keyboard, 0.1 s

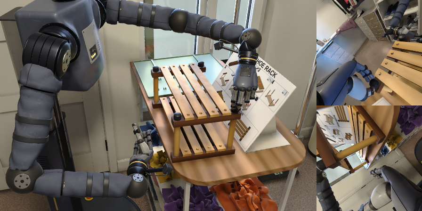R -64 677 881, -20 -56 80, 32 74 60, 96, tips 15 -12 123, 21 106 124, 4 106 125, -13 107 122, -28 104 102. L 263 591 916, 0 100 0, 25 0 97, 17, tips 12 -30 124, 24 -63 125, 6 -63 125, -10 -41 66, -21 -39 59. Base. Camera 806, 0 55 84, 100 1 0

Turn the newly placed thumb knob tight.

L> x1 thumb 1 0 0
